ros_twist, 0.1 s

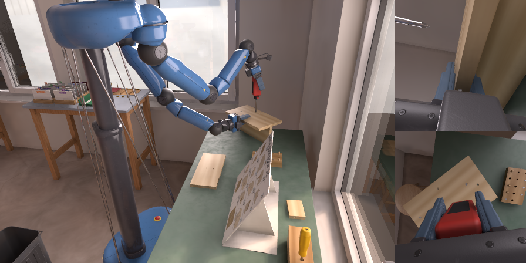R 677 -121 1143, 34 -10 -93, -37 -93 -3, 46. L 648 -53 933, 100 8 -1, -1 -1 -100, 19. Base. Camera -265 -1304 1648, 38 81 -46, 89 -45 -6

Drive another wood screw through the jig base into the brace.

right_twist: {linear: {x: -0.056, y: -0.247, z: -0.041}, angular: {x: -0.01, y: -0.01, z: -0.31}}
right_gripper: {position: 0.036}
left_twist: {linear: {x: 0.000, y: 0.000, z: 0.000}, angular: {x: 0.00, y: 0.00, z: 0.00}}
left_gripper: {position: 0.000}
cmd_vel: {linear: {x: 0.000, y: 0.000}, angular: {z: 0.00}}
